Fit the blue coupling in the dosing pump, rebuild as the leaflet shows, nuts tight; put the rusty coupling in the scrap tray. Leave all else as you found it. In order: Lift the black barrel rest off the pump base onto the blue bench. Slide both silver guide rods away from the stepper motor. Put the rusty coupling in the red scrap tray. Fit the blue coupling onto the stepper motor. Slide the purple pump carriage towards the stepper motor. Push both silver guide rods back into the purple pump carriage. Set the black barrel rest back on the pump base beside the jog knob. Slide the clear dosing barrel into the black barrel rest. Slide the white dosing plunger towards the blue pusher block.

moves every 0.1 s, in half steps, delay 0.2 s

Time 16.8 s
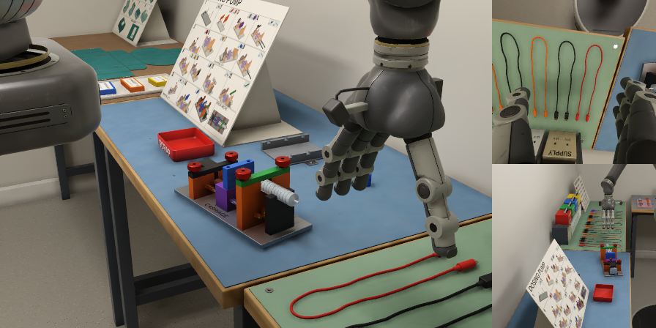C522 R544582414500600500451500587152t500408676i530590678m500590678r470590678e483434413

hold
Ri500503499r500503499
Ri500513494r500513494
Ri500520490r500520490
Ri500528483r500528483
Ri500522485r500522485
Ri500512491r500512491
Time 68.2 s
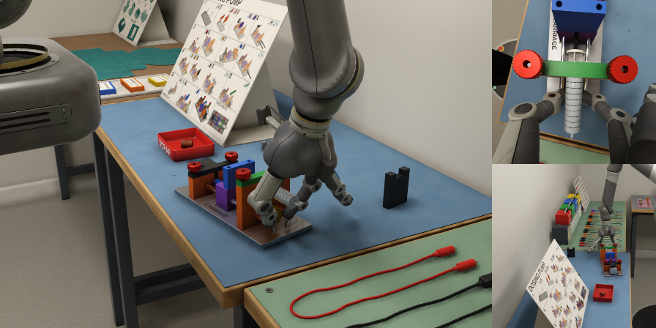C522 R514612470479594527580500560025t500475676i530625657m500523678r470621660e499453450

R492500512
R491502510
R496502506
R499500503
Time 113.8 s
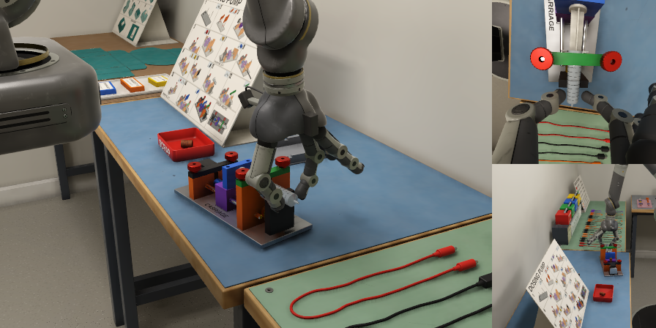C522 R517600465506599509580489559024t500475676i530624657m500522678r470623659e479439461

Rt500505498i500495505m500492497r500497502
Ri500493506r500494505
Rt500504499i500492506r500493506
Ri500492506r500496503
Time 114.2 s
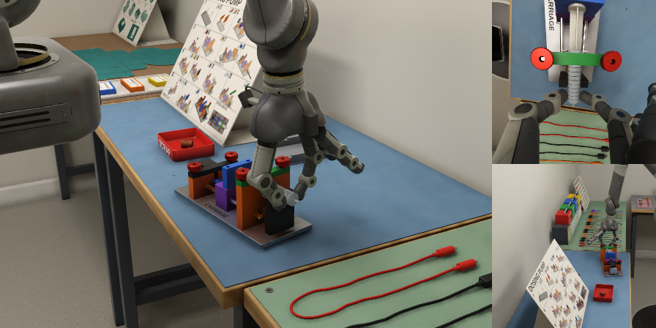C522 R517600465506599509580489559018t500478675i530622659m500519677r470619662e479439461

Ri500492506r500497502
R500500500499500503500i500492505m500494499
R500500500497500503500i500492505r500496502
R501500502495500504500i500493504r500496503
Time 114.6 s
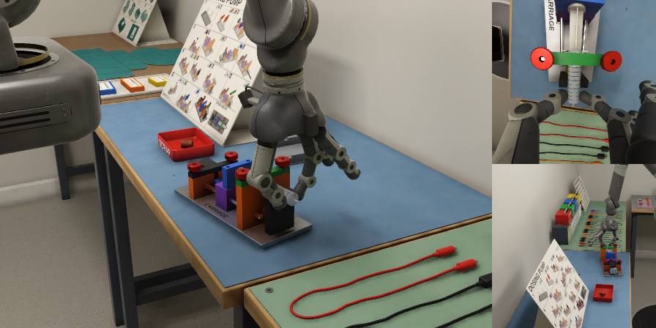C522 R517600465506599509580489559018t500478675i530614666m500519677r470613667e479439461

R503500501496500506500t500505499i500492504r500495503
R501500502498500505500
R500500500497500503500r500499500
R502500499495500504500m500493498r500498501
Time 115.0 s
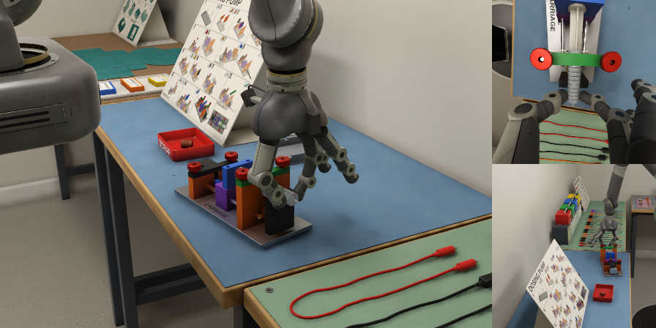C522 R517600466502600506580494560018t500478676i530602672m500519678r470607670e477441467

R500500500496498506500r500497502
R500500500496498506500
R502500499497500503500
R501500502497500503500
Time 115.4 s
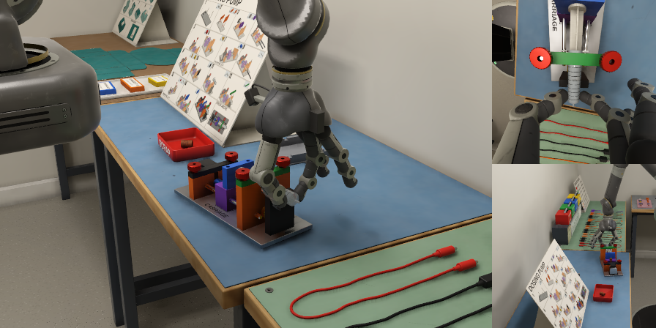C522 R517600466499600504580498560017t500478676i530600673m500519678r470605671e476442471

R500500500496500506500
R500500500496500506500
R501500502497500503500
R503500501497500503500
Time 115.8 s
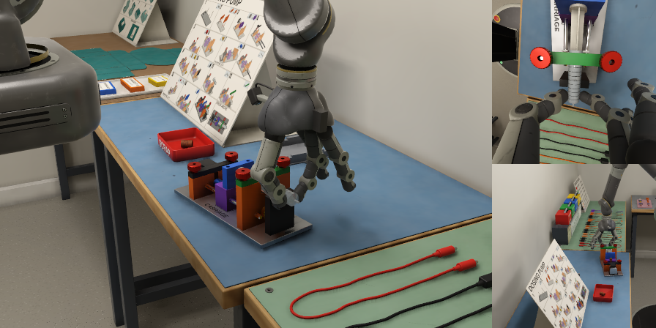C522 R517600466495600501580504560017t500478676i530600673m500519678r470603673e475444475

R500500500496500506500
R500502500496500506500
R502500499497500503500
R500500500
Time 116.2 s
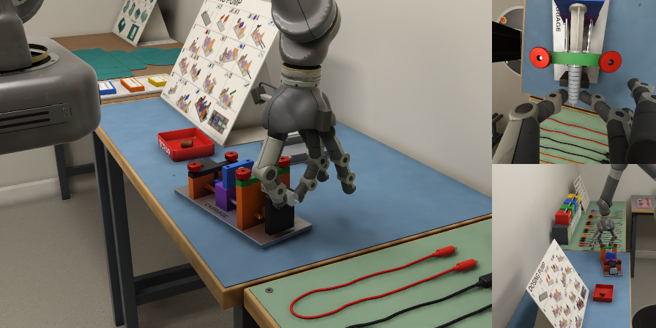C522 R517600466491600498580508560017t500478676i530600673m500519678r470603673e475446478

hold
hold
R500500500t500503499m500495498
R502500499t500501499m500498499
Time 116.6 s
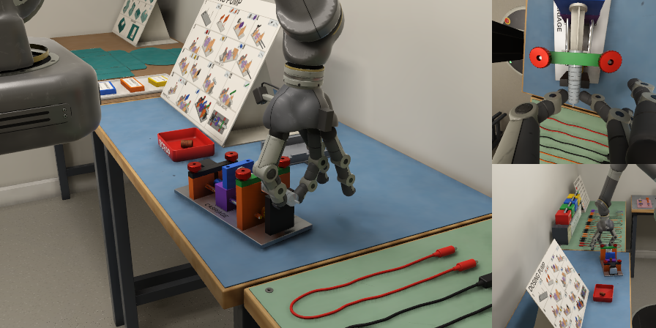C522 R518600466491600497580509560018t500478676i530600673m500519678r470603673e475447479

Rt500499500m500501500
R500498500t500498500m500502500
R500482500t500497500m500503500
R498462501t500496500m500504500
R496444501506500498500t500489500i500511494m500511500r500510494
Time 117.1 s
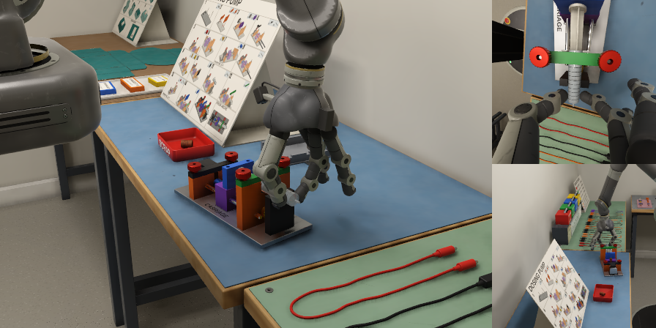C522 R518599466491600497580509560022t500476676i530600673m500521678r470603673e474446478

R494432502511500494500t500482500i500517489m500518500r500513491
R489424511513500495500t500480500i500518488m500521500r500512492
R484422519515500499500t500485500i500514490m500515500
R481438522512500504500r500507495e458462462
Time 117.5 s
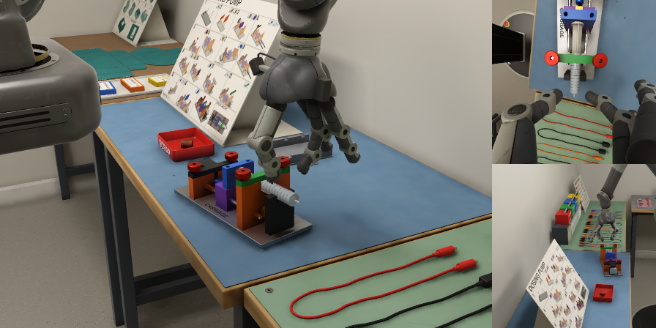C522 R516584467494600504580502560053t500461676i530615664m500538678r470613667e465434469

R486458518508500505500i500505496
R492480514504500505500r500505496
Rr500507494
Ri500501499
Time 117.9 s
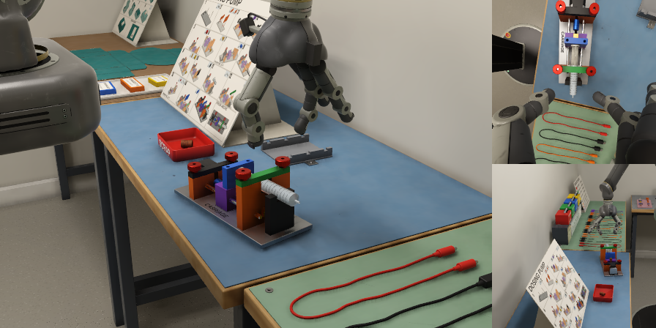C522 R513574471492599511580500560069t500453676i530624658m500545678r470619662e458428462

hold
hold
hold
hold
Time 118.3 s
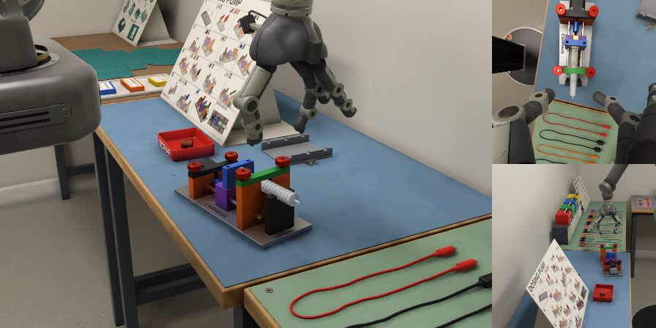C522 R513574471491599511580500560069t500453676i530624657m500545678r470624657e458428463

hold
hold
hold
hold
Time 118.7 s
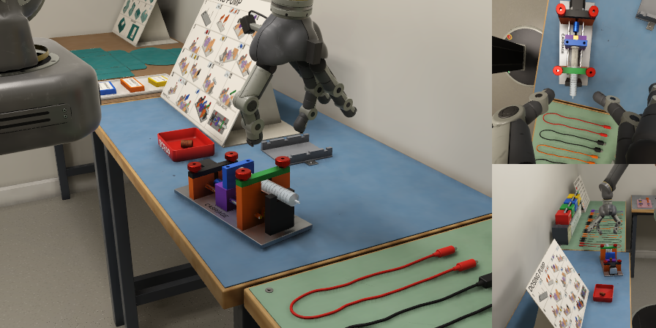C522 R513574471491599511580500560069t500453676i530625657m500545678r470624657e458428463

hold
hold
hold
hold
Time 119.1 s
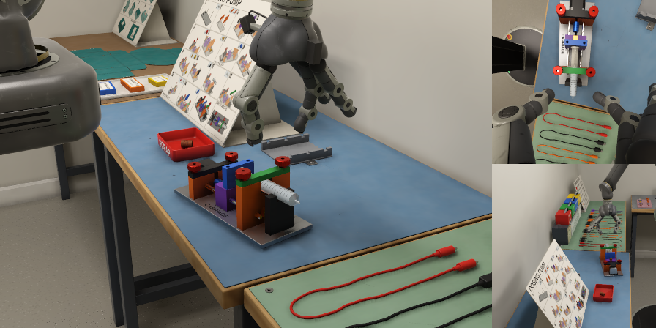C522 R513574471491599511580500560069t500453676i530625657m500545678r470624657e458428463

done
